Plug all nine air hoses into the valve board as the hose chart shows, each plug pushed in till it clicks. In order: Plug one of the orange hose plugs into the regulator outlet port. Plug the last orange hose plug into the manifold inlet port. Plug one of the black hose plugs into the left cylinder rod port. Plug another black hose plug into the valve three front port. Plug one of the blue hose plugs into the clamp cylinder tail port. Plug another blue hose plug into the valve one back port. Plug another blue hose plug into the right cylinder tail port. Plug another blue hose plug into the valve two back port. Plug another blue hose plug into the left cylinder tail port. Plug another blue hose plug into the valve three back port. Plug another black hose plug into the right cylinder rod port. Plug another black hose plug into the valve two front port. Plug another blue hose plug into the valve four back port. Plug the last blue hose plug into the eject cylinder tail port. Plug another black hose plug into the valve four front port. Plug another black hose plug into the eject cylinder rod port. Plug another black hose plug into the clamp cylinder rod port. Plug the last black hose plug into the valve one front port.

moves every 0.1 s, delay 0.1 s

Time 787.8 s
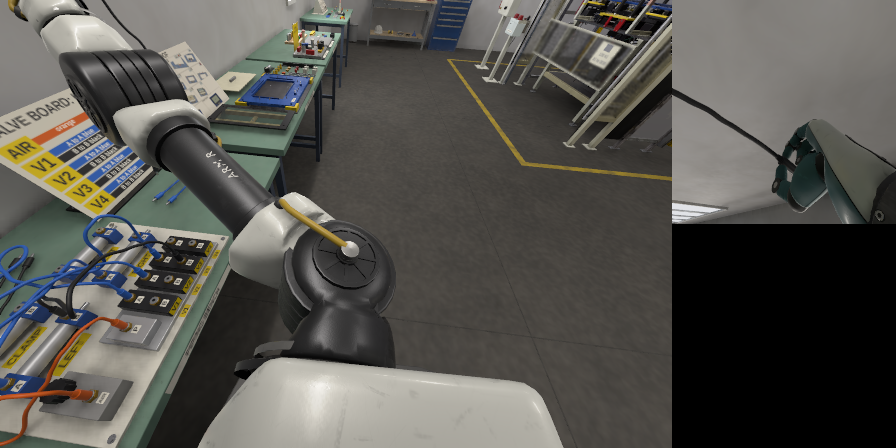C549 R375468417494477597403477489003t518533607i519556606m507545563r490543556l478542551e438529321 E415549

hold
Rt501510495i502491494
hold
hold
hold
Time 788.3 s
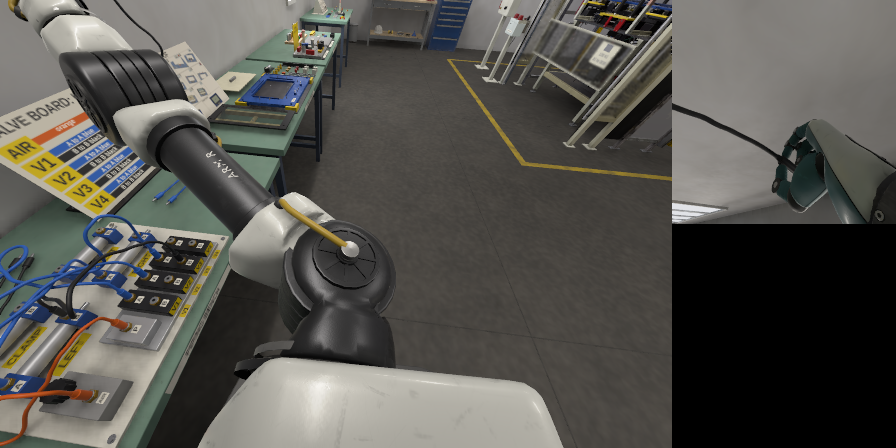C549 R375468417494477597403477489003t518533607i520556606m507545563r490543556l478542551e438529321 E415549

hold
hold
hold
hold
hold
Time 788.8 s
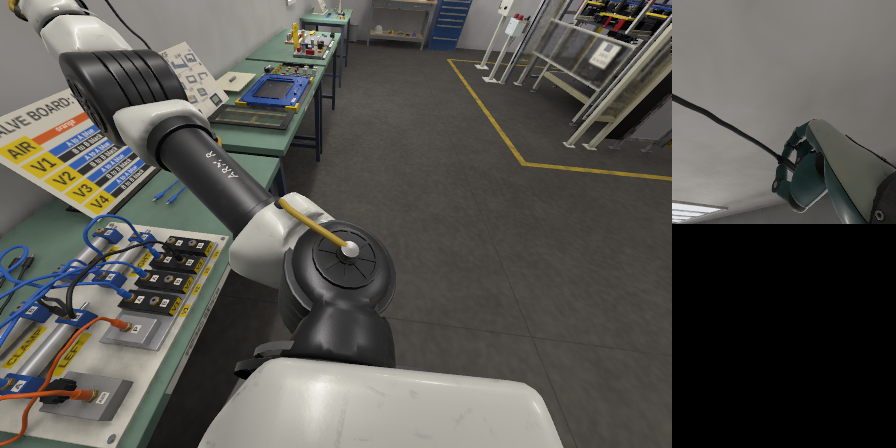C549 R375468417494477597403477489003t518533607i520556606m507545563r490543556l478542551e438529321 E415549

hold
hold
hold
hold
hold
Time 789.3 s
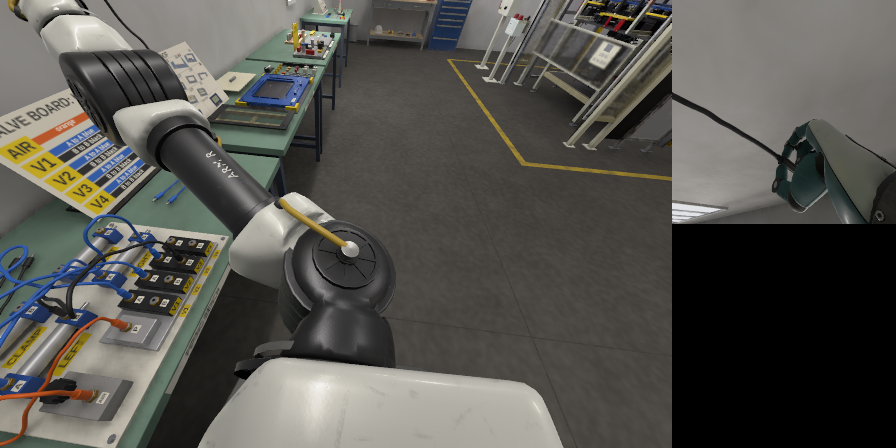C549 R375468417494477597403477489003t518533607i520556606m507545563r490543556l478542551e438529321 E415549

hold
hold
Rt501510495i501491495
hold
hold
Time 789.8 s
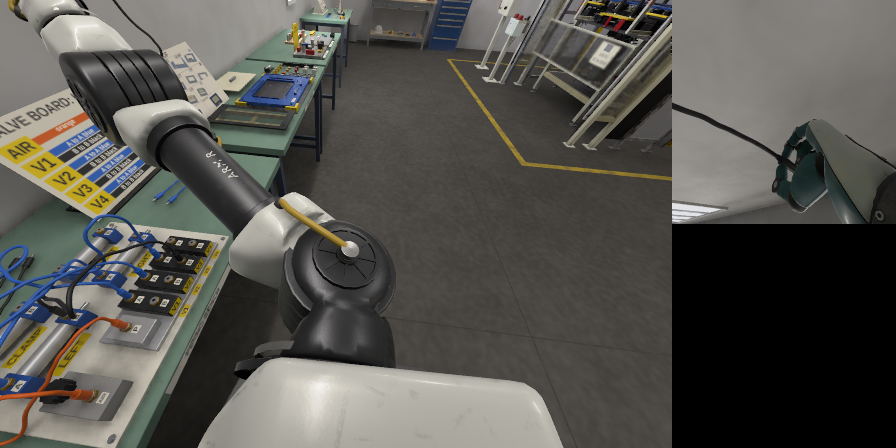C549 R375468417494477597403477489003t518533607i520556607m507545563r490543556l478542551e438529321 E415549

hold
hold
hold
hold
hold
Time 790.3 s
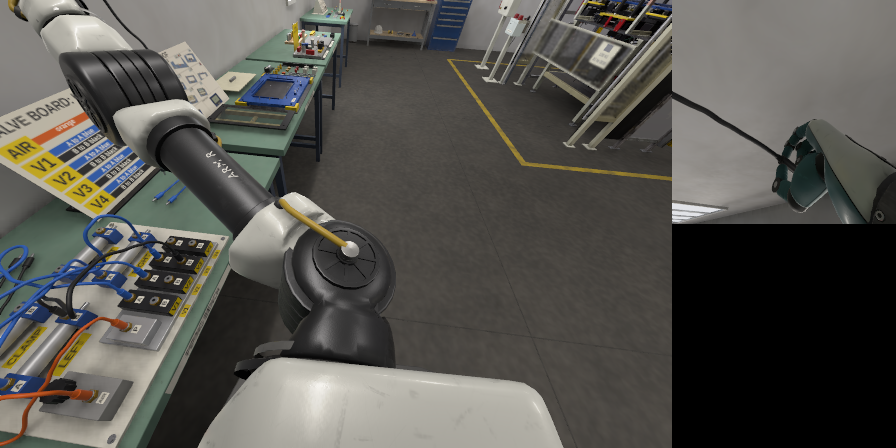C549 R375468417494477597403477489002t518533607i520557607m507545563r490543556l478542551e438529321 E415549

hold
hold
hold
hold
hold
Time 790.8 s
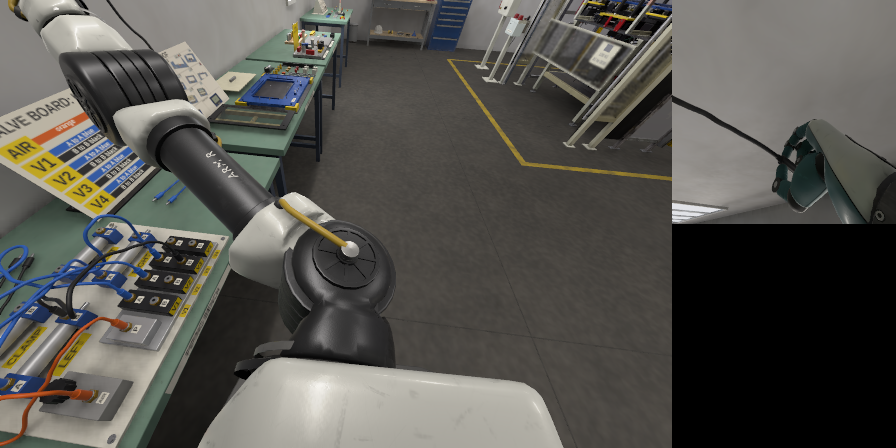C549 R375468417494477597403477489002t518533607i520557607m507545563r490543556l478542551e438529321 E415549

hold
hold
hold
hold
R508497502500501501500
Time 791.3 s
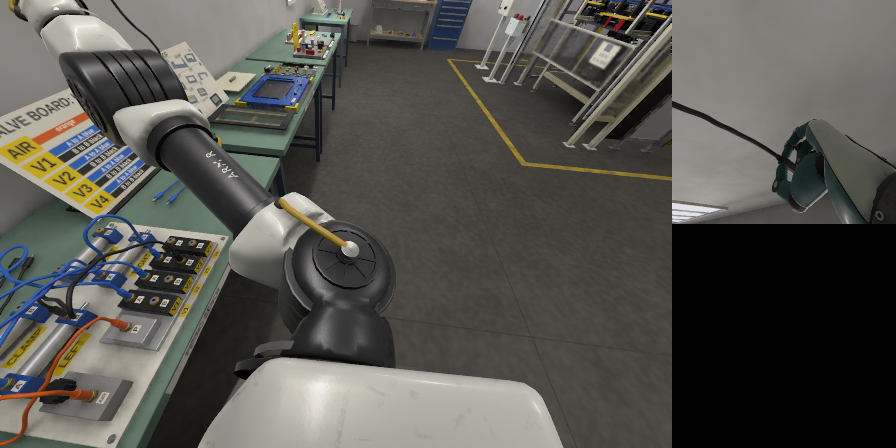C549 R375468417494477597403477489002t518533607i520557607m507545563r490543556l478542551e438529321 E415549

R514496507501502501500
R520496512501503501500
R525497515501503502500
R530499519501504503500
R534503522500505503500
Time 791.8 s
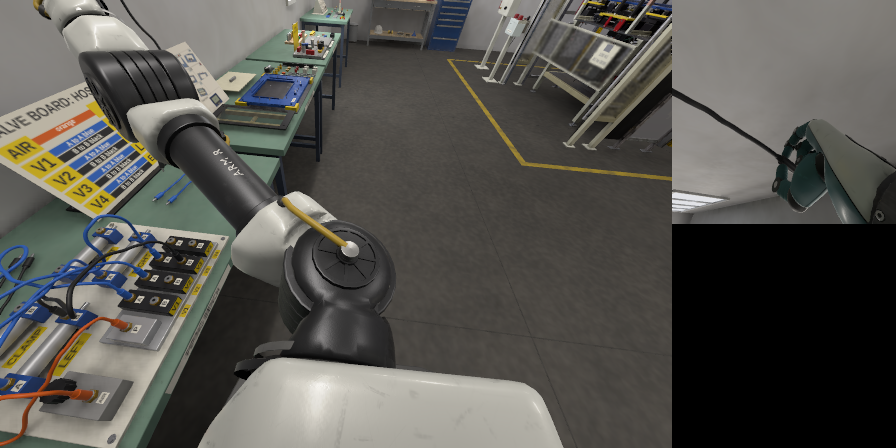C549 R384467423499476597403475493002t518533607i520557607m507545563r490543556l478542551e441529324 E415549

R534508524500505503500
R532514523499506503500
R531521522499506503500
R529526519498505503500
R527531515498505503500
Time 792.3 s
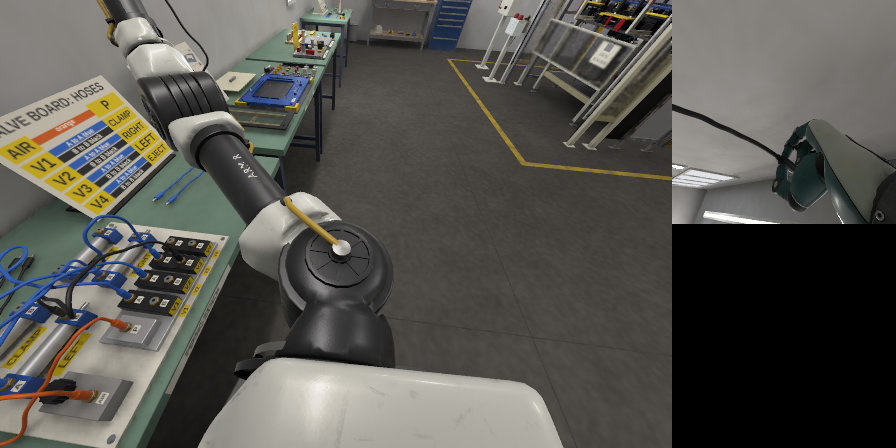C549 R401475437510478597405470503002t518533607i520557607m507545563r490543556l478542551e446537332 E415549

R524533510499504503500
R518533504499504502500t502511494
R513532497499504501500t502514493i501489494
R507534488498505500500t502516491i502487492
R502534482498507500500t502518490i503485490
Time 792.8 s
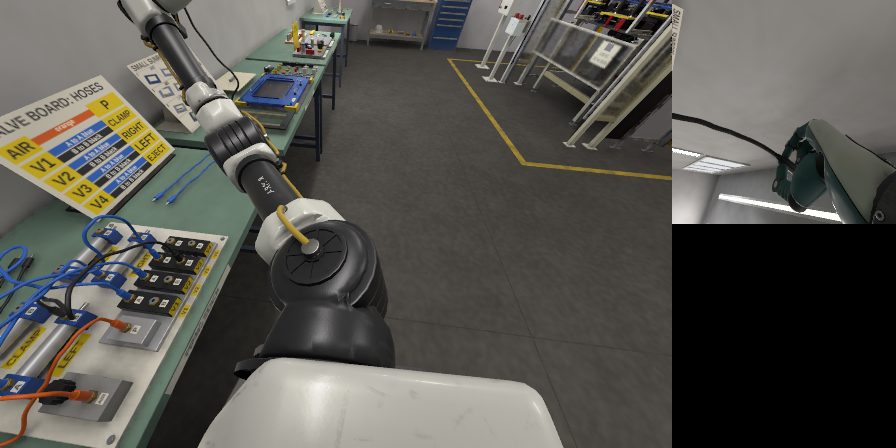C549 R410494440517481597406467510002t518534606i519557607m507545563r490543556l478542551e457558341 E415549

R499535478497510500500t503519489i504483489
R498536475496512500500t503521487i504481487
R500536473497514501500
R502534472497515502500
R503534471497515503500t503520488
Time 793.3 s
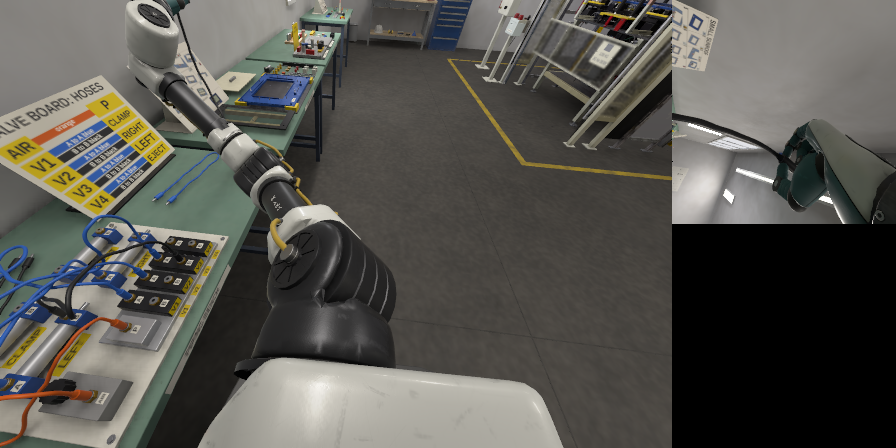C549 R410514428536486592410468530001t518535605i519557607m507545563r490543556l478542551e465574342 E415549

R503534471497515505500
R503535472496513506500
R501535473495511506500
R500535476495508506500
R498537478494506506500
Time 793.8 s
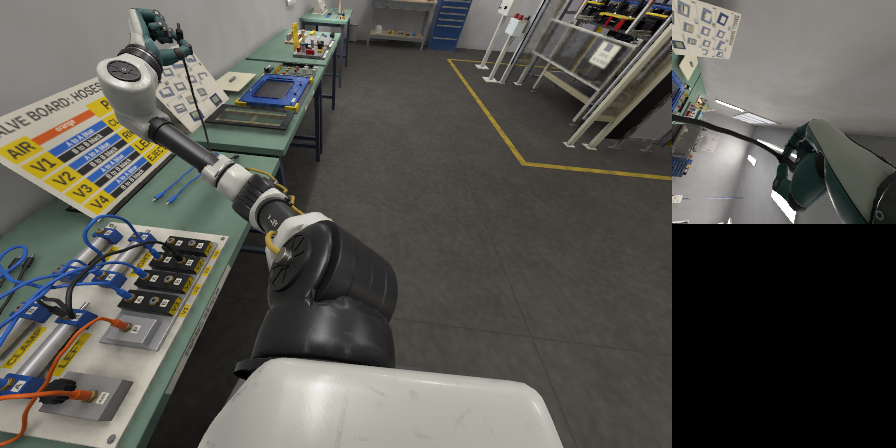C549 R412534414556496583423463551001t518535605i519557607m507545563r490543556l478542551e463586335 E415549

R496539481492504507500
R495539483492503508500
R494538485491502509500
R494539487490501510500t502516492i503484490
R494539488489501511500
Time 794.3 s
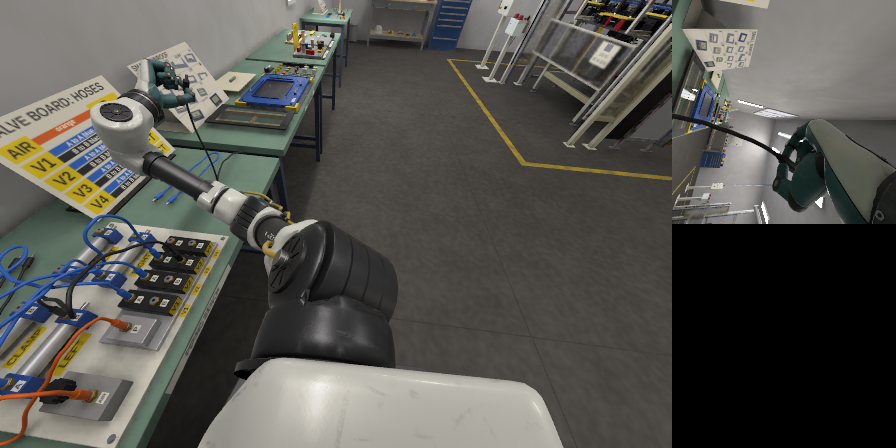C549 R409557405560517579431460561001t518535605i519557607m507545563r490543556l478542551e461595328 E415549

R494539489488501513500t501512494i502488492m500500499r500500499l500501499
R494538489488502515500t501509496i502490494
R494538488488503516500t501508497i501491495
R494537488488504516500
R494534489489504516500t502509496m500500501l500500501
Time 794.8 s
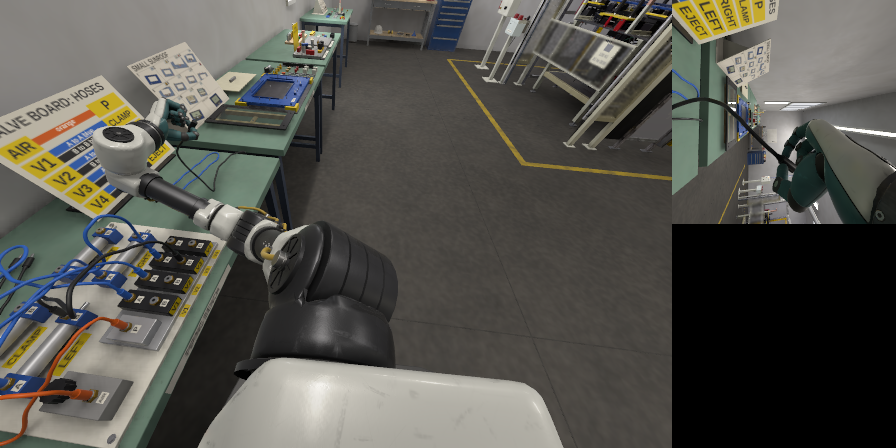C549 R405580399554548570444458572002t518534606i519557607m507545562r490543555l478542550e460600323 E415549

R495529489490504514500r500500501
R497524490492504512500
R498517491494504509500
R498512493495503507500
R499505496
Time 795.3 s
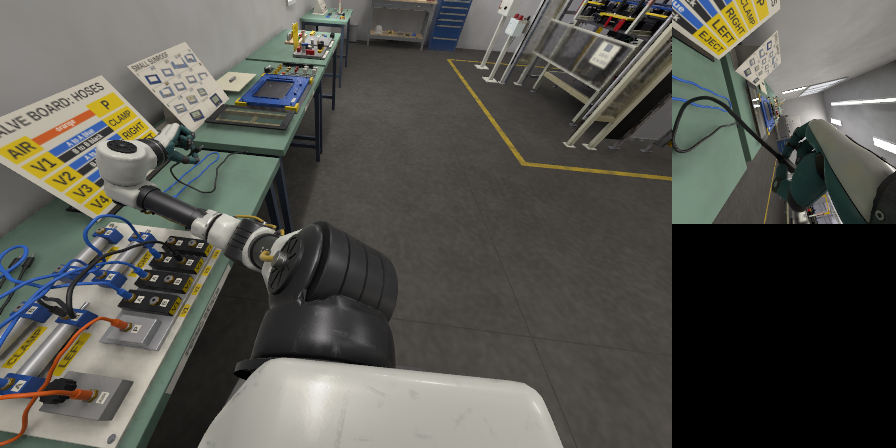C549 R402596394545569556460459582002t519534606i519557607m507545563r490543556l478542551e458603319 E415549

R501500498499501501500
hold
hold
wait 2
R500498499
R499498500
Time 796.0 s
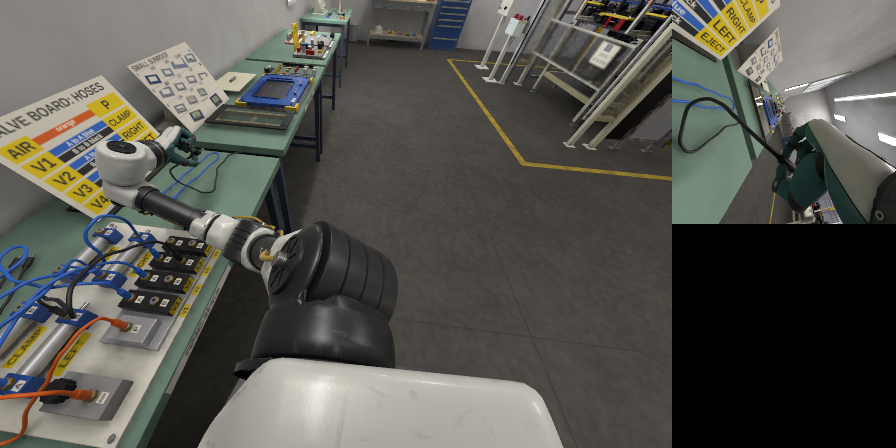C549 R402597393545570555461460583002t519534606i519557607m507545563r490543556l478542551e458603318 E415549

hold
hold
hold
R499497497498498504500
R497497495496497508500
R494496492493496512500
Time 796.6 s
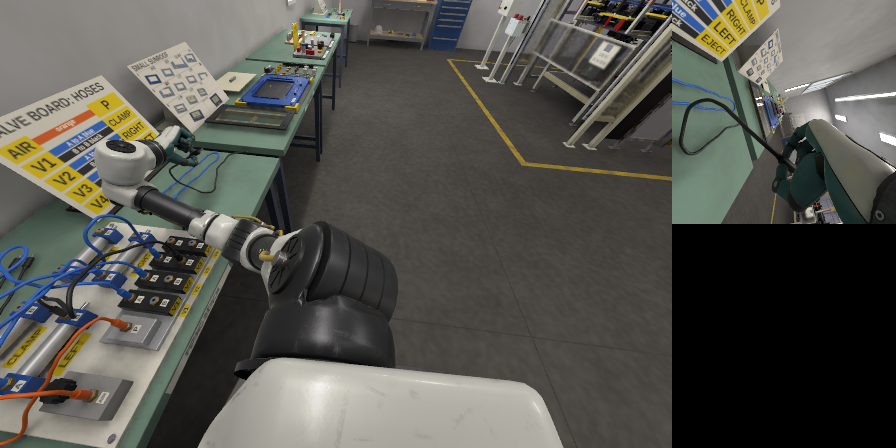C549 R401597393543572555461460583002t519534606i519557607m507545563r490543556l478542551e458603319 E415549

R491496490491494516500
R489495488489493519500
R487495486487492520500
R484496483485490522500t501511495i502490494
R483496481485489523500t501513493i502488492
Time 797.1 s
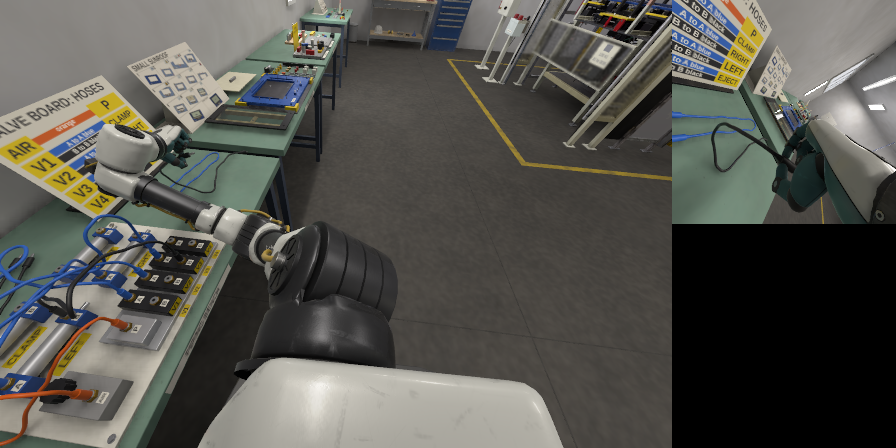C549 R394596388513589543463464586002t519534606i519557607m507545563r490543556l478542551e463602323 E415549

R482497479485489523500t501515492i501486491
R481498476485490524500t502517490i501484489
R480499475485491524500t503519489i503483488
R480499474484491523500t504521488i504481487
R481500474482490522500i504481487
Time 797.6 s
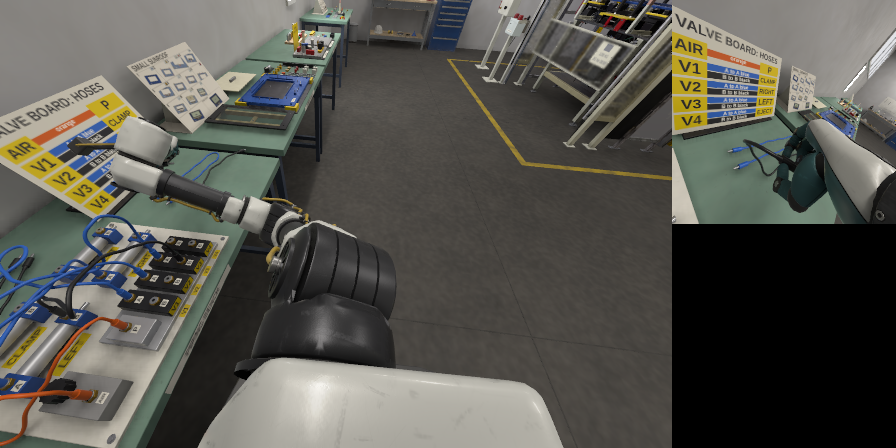C549 R382596376467593516460471587001t518535606i519557607m507545563r490543556l478542551e475601331 E415549

R483501474481491522500
R484502475480491521500
R485503475479491519500
R487504477478491518500
R489505477478490518500
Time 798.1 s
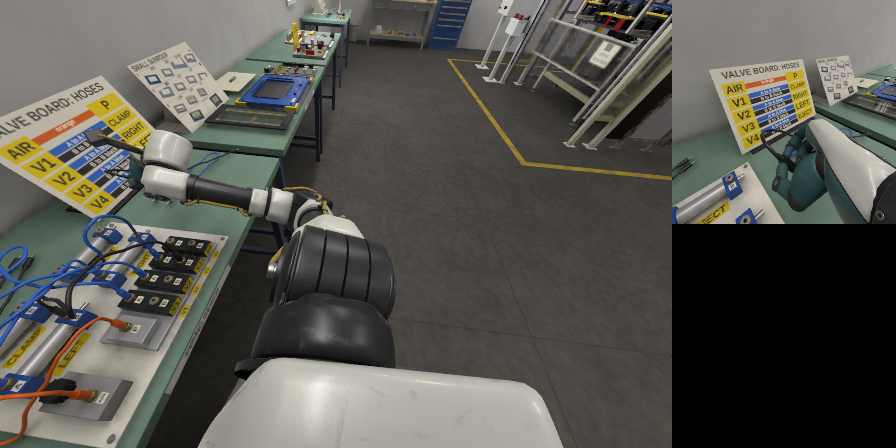C549 R372598361436573477454487588001t519535606i519557607m507545563r490543556l478542551e489597338 E415549

R492508478478490519500
R494512479480490519500
R496519479483491521500
R498525481487493520500
R496529485492497513500
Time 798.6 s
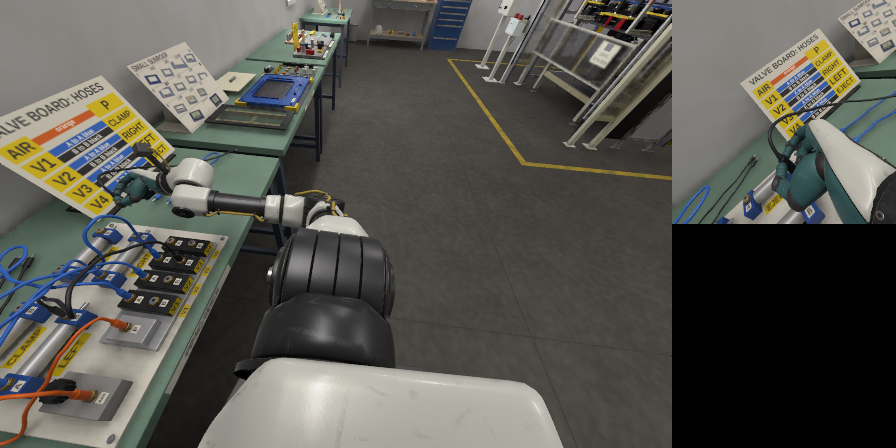C549 R366603347425533443440501580001t520535606i519557607m507545563r490543556l478542551e496600337 E415549

R493529489497500506500
R491524490500500501500
R493517492501499499500t500516491i503484490r499500499
R496507495t499512494i502488493m500501499l501500499
R500501497501500499500t499508496i502491495
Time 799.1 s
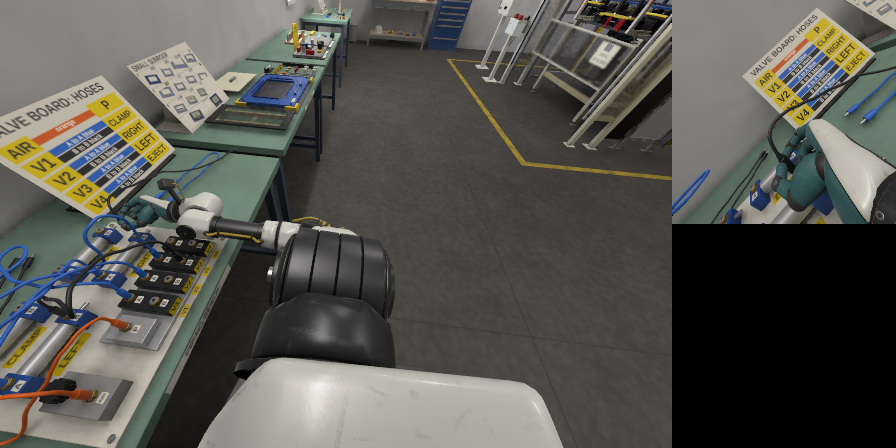C549 R363616342423520439438500578001t519535606i519557607m507545563r490543556l478542551e493611327 E415549

hold
Rt501510495i498490494m500499500
Rt502512494i500488493m500499501l500500501
Rt501509496i501491495
hold
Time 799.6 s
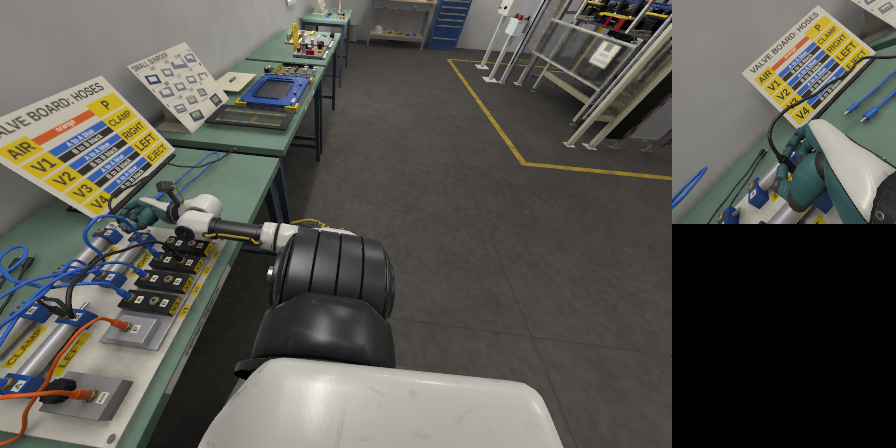C549 R363617341423521439438500578002t518534606i519557607m507545562r489543555l478542550e492611326 E415549

hold
hold
hold
hold
hold
